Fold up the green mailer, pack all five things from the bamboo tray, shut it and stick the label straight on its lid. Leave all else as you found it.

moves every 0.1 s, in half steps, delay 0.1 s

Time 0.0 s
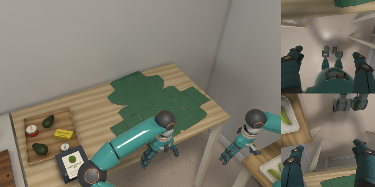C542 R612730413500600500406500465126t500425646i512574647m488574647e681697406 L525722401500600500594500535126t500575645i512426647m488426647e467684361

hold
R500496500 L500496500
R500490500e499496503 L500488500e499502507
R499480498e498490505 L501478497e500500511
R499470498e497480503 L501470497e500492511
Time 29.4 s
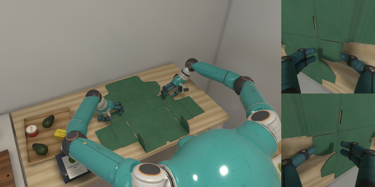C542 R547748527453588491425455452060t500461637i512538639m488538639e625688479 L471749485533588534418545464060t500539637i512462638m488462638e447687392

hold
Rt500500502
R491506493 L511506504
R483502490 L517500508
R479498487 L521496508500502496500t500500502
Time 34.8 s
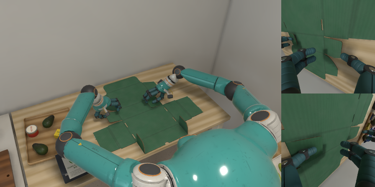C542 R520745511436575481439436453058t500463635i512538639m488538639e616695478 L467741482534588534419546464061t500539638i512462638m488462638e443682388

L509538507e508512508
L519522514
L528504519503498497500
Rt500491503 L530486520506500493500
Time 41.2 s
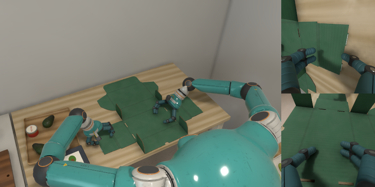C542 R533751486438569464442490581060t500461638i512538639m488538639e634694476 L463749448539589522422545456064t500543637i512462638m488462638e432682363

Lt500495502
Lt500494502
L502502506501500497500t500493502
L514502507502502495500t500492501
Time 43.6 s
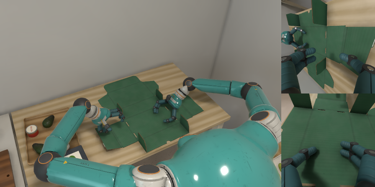C542 R534751487437570465442489581058t500462637i512538639m488538638e635694476 L477731454554579529430561462058t500537637i512462638m488462638e433680365

hold
Rm500500502 L498504501
Rt500495503 L496506502
hold
Rt500494502m500501501
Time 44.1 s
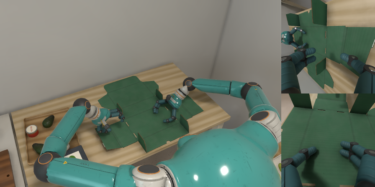C542 R533751487437570465443489581058t500462637i512538639m488537639e635694476 L476732454554579529430561462060t500539637i512462638m488462638e432680365

hold
hold
R501532493t500494502 L478502490497500503500
R501536493m500502502 L454506479497500508500
Rt500494502 L437516470496498511500
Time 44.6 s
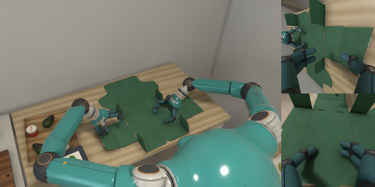C542 R533751487437569465443489581059t500462637i512538639m488537638e635694475 L472732452551581528429558461060t500539637i512462638m488462638e432679362

R501536493 L437528470494498511500
Rm500503502 L455540480493498509500
L477548492493498509500
L502538506495498509500
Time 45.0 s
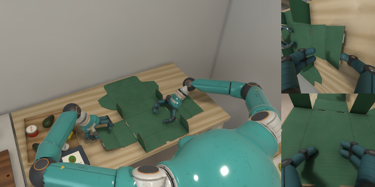C542 R533751487437569465443489581059t500462637i512538639m488537638e635694475 L462738447546585525426552458060t500539637i512462638m488462638e431679359

L520522515496500506500
Rm500504502 L522510516
L517506514e502498514
Rt500495502 L513500510e501494508
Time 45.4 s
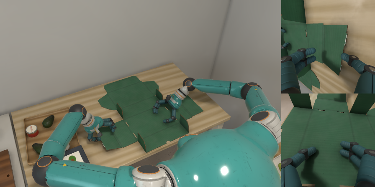C542 R533751487437569465443489581059t500462636i512538639m488537638e635694476 L465743449542588524424548457063t500542637i512462638m488462638e432680363

L513496510
Rm500504503 L513486510502500495500t500495501
Rm500505503 L516480511505500491500t500493501
L522472515508500488500t500491500
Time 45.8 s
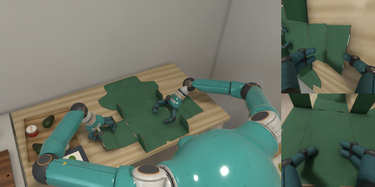C542 R533751487437569465443489581059t500462636i512538639m488537638e635694475 L467740450542587524424549457066t500545638i512462638m488462638e432679363

L527472517507500486500t500489499
Rt500495503 L533476521506502484500t500487499
Rm500505503 L536482524507502486500t500488499
L538490523t500490500
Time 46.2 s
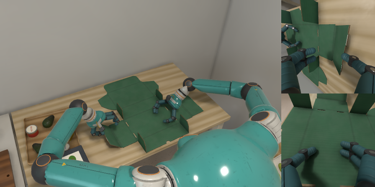C542 R533751487437569465443489581059t500462636i512538639m488538638e635694475 L471732452548583528428556459058t500537636i512462638m488462638e432678363

Rt500495503m500505503 L536496524
Rm500505503 L530502520t500500502
L522500515t500504503
L510498509t500504502
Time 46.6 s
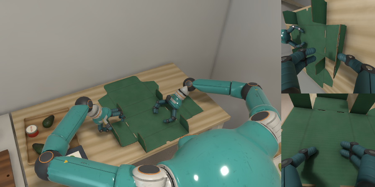C542 R533751487437569465443489581058t500462636i512538639m488538638e635694475 L477732455550582529429558460053t500532637i512462638m488462638e433679366

Rm500506503 Lt500504501
Lt500504501
Rt500495502 Lt500504500
L500502504499500498500
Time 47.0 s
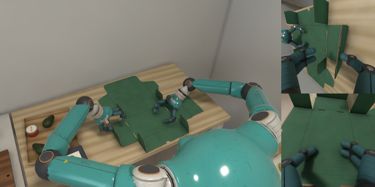C542 R533751487437569465443489581058t500462637i512538639m488538638e635694475 L478731456551581529429558460059t500538638i512462638m488462638e433679367

hold
hold
Rm500507503 L479490496t500500499
L459480485
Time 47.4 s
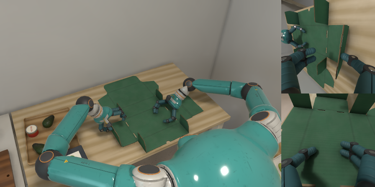C542 R533751487437569465443488581059t500462636i512538639m488538638e635694475 L477730455551581529429559460061t500540638i512462638m488462638e433679366

L438496472e489484464
L428526466t500499500
L434556468t500499500
L450574476
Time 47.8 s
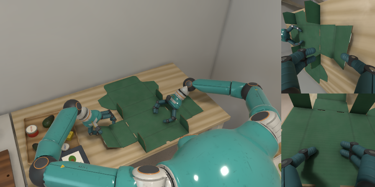C542 R533751487437569466443488581058t500462636i512538639m488538638e635694475 L463734448551581529430559460061t500540637i512462638m488462638e431679358

L473578488
L496568502
L523542518
Rm500508504 L546518530e507508527
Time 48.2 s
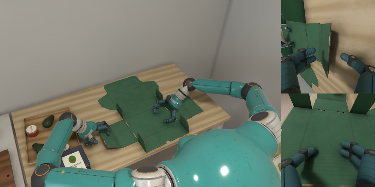C542 R533751487437569466443488581059t500462636i512538639m488538638e635694475 L461746447551581529430559460061t500540637i512462638m488462638e432684357

L562504538e510502537
L566496541e511502541
Rt500496502m500508503 L549480533497500503500
L534462522493500509500
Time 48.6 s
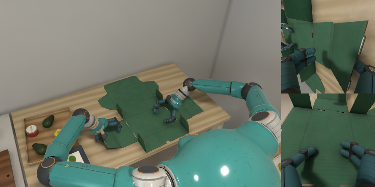C542 R533751487436569466443488581059t500462636i512538639m488538639e635694475 L474746454551581529429559460061t500540637i512462638m488462638e434686364

Rm500509503 L531444521492500512500
L540436526491500515500t500499500
L549436533489500516500t500498500
L561442539489500516500
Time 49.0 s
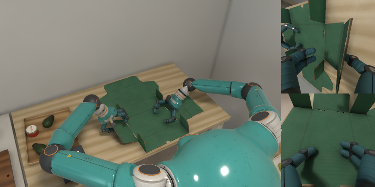C542 R533751487437569466443488581058t500462636i512538639m488538639e635694475 L481734458542587524424549457062t500541638i512462638m488462638e435679372

Rt500496503 L572458545490500517500t500497500e538462584
L578474549489500520500e550464592
L580490548487500521500t500497500
L577504547486500519500
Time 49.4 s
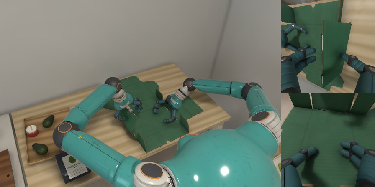C542 R533751487437569466443488581058t500463636i512538639m488538639e635694475 L497725467530594517418534454061t500540638i512462638m488462638e443671389

L568516542488500518500t500498500
L554524535491500515500
L540524526494500511500
Rt500495502 L523514518
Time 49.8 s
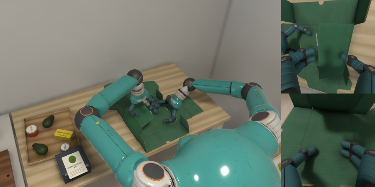C542 R533751487437569465443488581058t500463637i512538639m488538639e635694475 L510728475518598509415520452059t500538637i512462638m488462638e458669406

Rt500494502m500508502 L497480503
R500532496 L471446489500500500500
R500508496 L457422481t500501500e467452473
R502478495497498499500 L455416480499498498500e469448470
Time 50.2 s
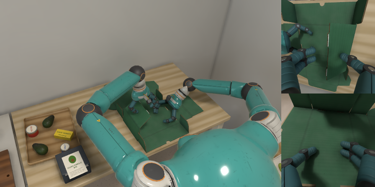C542 R533751487437570465443489581059t500462637i512538639m488539639e635694476 L507719473516598509414518451059t500538637i512462638m488462638e457664406

R508440494489496505500 L468426487497486499500
R522410490483494512500t500499500m500499500 L489444496496474502500
R553430471476494515500t500503500m500494499 L514492507492460501500
R578452458470494517500t500503499m500493498 L531522521492450501500
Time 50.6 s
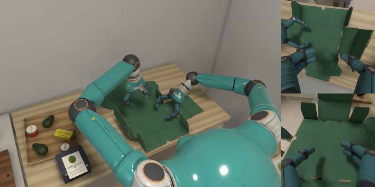C542 R537738484435563458441493580066t500458638i512538639m488544640e638690475 L503707472514599509422517440060t500539637i512462638m488462638e455657403

R589474449469492518500e583502464 L538538527492446501500
R587490443469492518500 L538540527493446503500
R567528443470492517500 L534544524493444503500
R545562448474494516500 L534544522494444501500e540510526
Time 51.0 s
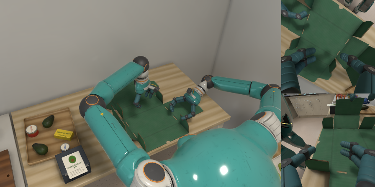C542 R554732473430544443438503578061t500461637i512538639m488539639e655690468 L511714477509599508451511414060t500539637i512462638m488462638e463658410

R523578468482496510500 L528552519494446501500
R507566486491498504500 L522552515494446501500
R500542496 L516558511492446501500
L509558507493446503500
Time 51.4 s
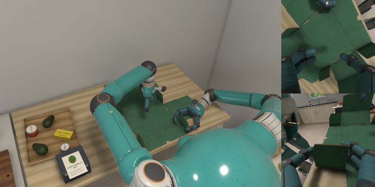C542 R559746467429533437436507576061t500461637i512538639m488539639e657701463 L516724481505600506490507401060t500539637i512462638m488462638e471661415

L506558504494444502500
L503560501494444501500
L500560500494446501500e519526509
L502562499494450501500e519526509
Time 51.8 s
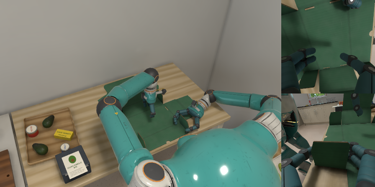C542 R559746467429533437436507576061t500461637i512538639m488539639e657702463 L517736482502600502530501405060t500539637i512462638m488462638e476668418

L502570499496466502500
L502578499498484501500
L500564500
L500548500
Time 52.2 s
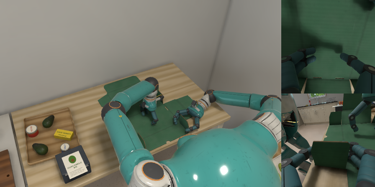C542 R559746467429533437436507576061t500461637i512538639m488539639e657702463 L518751482501600500550499413060t500539637i512462638m488462638e479675419

L500526500
L499524498t500500501i500500501m500500501
L499524498
Lt500500502m500500502
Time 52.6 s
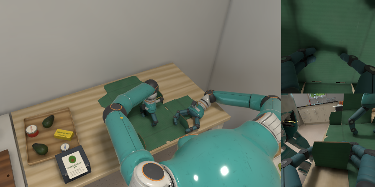C542 R559746467430533437436507576061t500461637i512538639m488539639e657702463 L518753482501600500550500413060t500539636i512462638m488462637e481677419

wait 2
R498500505 Lt500500503i500499502m500499502
R496498506
Lm500499502
Lm500499502
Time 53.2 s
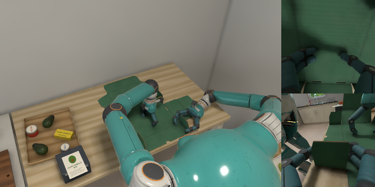C542 R559746467430533437436507576061t500461637i512538639m488539639e656702463 L518753482501600500550500413060t500539637i512462638m488462638e480677419

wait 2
R497502512502500499500 L499528498
R494500522 L499530498
R488488527501502502500 L501532497m500498502
R485474531501504506500t500501500
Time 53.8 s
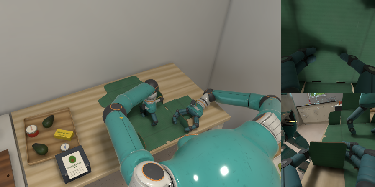C542 R558746469430534437435507576062t500460638i512538639m488539639e655702464 L518753482501600500550500413060t500539637i512462639m488463638e480677419

R480462539501506513500t500504500 Lt500500502
R476456545505508517500e489510500
R472456551510508522500t500507499e484520498 Lt500500502i500499501
R470460557510508524500t500508499e475530498 Li500499501
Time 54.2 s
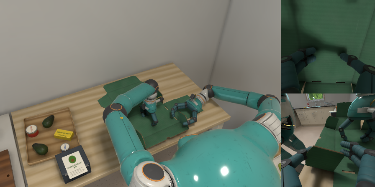C542 R554739475425529441438500579065t500456638i512538639m488539639e654703464 L518753482501600501550500413060t500538637i512462639m488462639e481677419

R469468559510508522500t500508499e468530503
R468478562510510522500t500508499e466524506 L499532498
R469490559508510518500e462518508
R471500554505508515500e460516509
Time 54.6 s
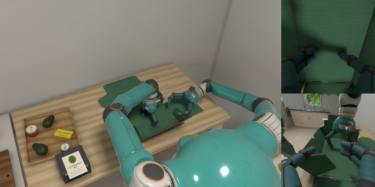C542 R548731486418520447444485581061t500461637i512538639m488539639e648708464 L518753482501600501550500413060t500538637i512462639m488462639e480677420

R476510545e459512511
R478518536502502504500e461508510
R482520529
R487518521t500500501
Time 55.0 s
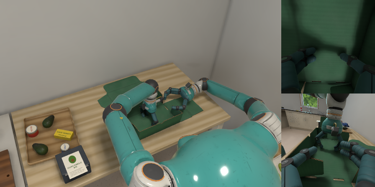C542 R543731495415516450448480583057t500464637i512538639m488539639e639710467 L518753482501600501550500413059t500538637i512462639m488462639e480677420

R492514512t500499501
Rt500498501 Li500499500
Lt500501502
Rt500499500
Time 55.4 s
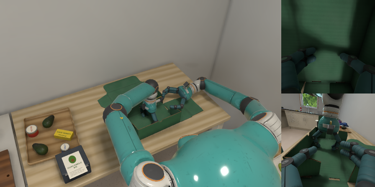C542 R542732497415516450448480583058t500463638i512538639m488539639e636710468 L518753482501600501550500413059t500538637i512462639m488462639e481677420

Rt500498500 L499526498
L497498497497502499500
L497462497i500500501
Rt500499500 L493422499494502496500i500501500m500500501e491454499
R503512501 L495398498488500492500t500500499m500501499e498444501
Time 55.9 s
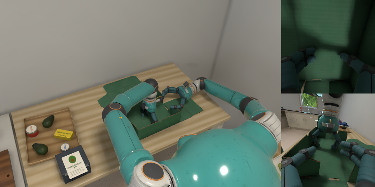C542 R541732497415516450448481583060t500461638i512538639m488539639e636710468 L517750481501600499550499413061t500539639i512461639m488460640e479676419

L500402489485500491500e501452502
L509416476485500491500e495462498
L525444452485500491500e483474492
L539480429485502491500e476492489
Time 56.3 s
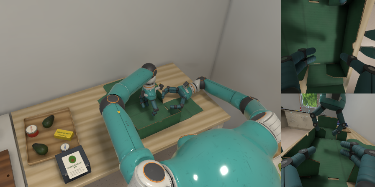C542 R541732498414516451448480583061t500461637i512538639m488539639e636710468 L518727478507599490549487414060t500539638i512462639m488462639e477664419

L541520428489502494500e473514488
L534550442492500497500e482530493
L518580471e495546498
L502592499e508550503
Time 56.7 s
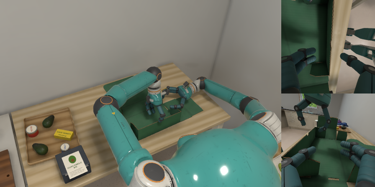C542 R541732497414516451448480583060t500461637i512538639m488539639e636710468 L525730464510598483548480415060t500539638i512462639m488462639e473667417

L491590519e518550505
L485576526499500498500e522544506
L489558520e519534503
L495544509e512524502
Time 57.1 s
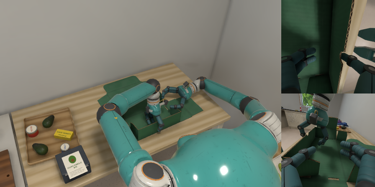C542 R541732498414516451448480583060t500461637i512538639m488539639e636710468 L524748466511598482548479415060t500539638i512462639m488462639e476677418

L499526503
Li500497501
hold
Li500495503m500495503
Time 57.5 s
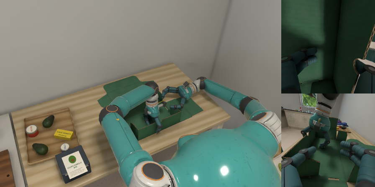C542 R541732497414516451448480583060t500461637i512538639m488539639e635710468 L523752468511598484548481415056t500539638i512466637m488466637e477678418

R500510500 Li500494503m500494503
R500492500 L502522495i500493503m500493504
R499474507e504504498 L502524495i500492504m500492504
R482472534501502502500t500499501 Li500491504m500491504
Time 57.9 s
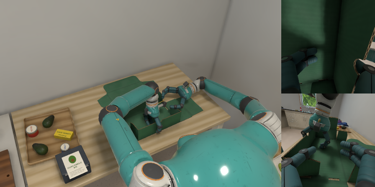C542 R541731497415516450448480583060t500461637i512538639m488539639e636710468 L523752468510598484549481415056t500539638i512466637m488466636e477678418

R461488561499506498500 Li500490504m500490505
R445502580497512488500t500501500 L503526497i500490504
R444518583496520480500t500501500 Li500489504m500490505
R453542573497524477500 Lt500500499m500489505
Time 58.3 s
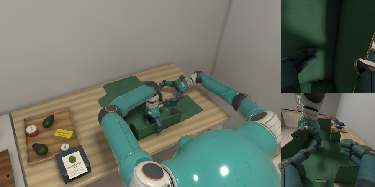C542 R535728508413519454451482586061t500460638i512538639m488539639e624707472 L524752468510598485549482415057t500540638i512465637m488465637e476678418

R467566555497524477500 Li500488504m500488505
R482572534496520480500 Li500487504m500487505
R494560516498516486500 L501526497t500499500
R504536500499510492500t500500499 Lt500498500i500486504m500486505
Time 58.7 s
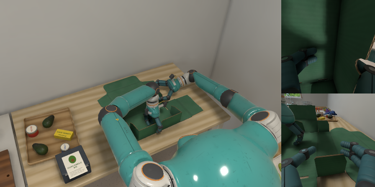C542 R527741520411532469465492593060t500461638i512538639m488539639e612706473 L524751468510598485549482415058t500540637i512465638m488465638e476678418

R511510491 Lt500498499i500486504
R513486486498498501500 Lt500498499i500485504m500485505
R515474478495494504500e543496499 Lt500498499m500485504
R519466472490492507500m500496500 Lt500498499i500484503
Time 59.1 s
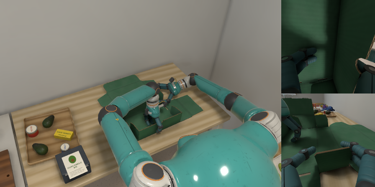C542 R529742518411534471467493594061t500461637i512538639m488541639e618707472 L524751468509598485549482415057t500538636i512464638m488464638e476678418

R524460466485492506500m500494500 Lm500484504
R528460459483490507500m500491500
R532464453483490507500m500490500 Li500483503m500483504
R532472449481490506500m500489500 Lt500498500
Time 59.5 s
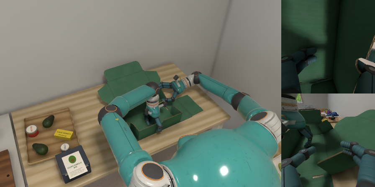C542 R533734511411527463462499592063t500461637i512538639m488544639e627707472 L524751468510598485549482415057t500538636i512464638m488464638e476678418

R534482448481488506500m500488499 Li500482503m500483504
R533496451483488505500m500488499 Lm500482504
R531506456487490506500
R525514461e534510483 Li500482502m500482503
